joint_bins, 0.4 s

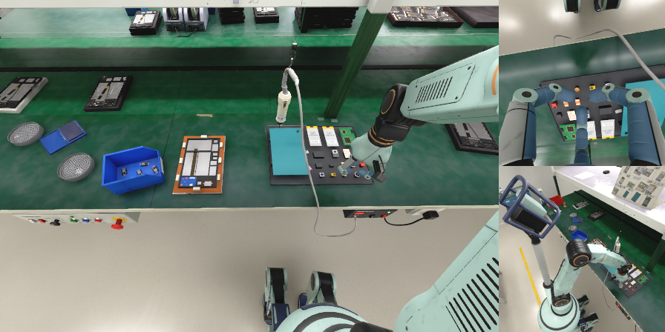R joints 10 11 115 3 44 -69, 394 -70 102, -1 1 -100, 55 84 0, 24, tips 0 -20 132, 17 10 133, -17 10 133. Torso joints 160. Base. Head 5 58. Camera 50 216 636, 53 5 -85, 9 -100 0

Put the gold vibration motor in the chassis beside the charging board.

130 159 114 131 112 141 45 128 128 128 128 128 128 128 128 128 128 128 128 128 128 128
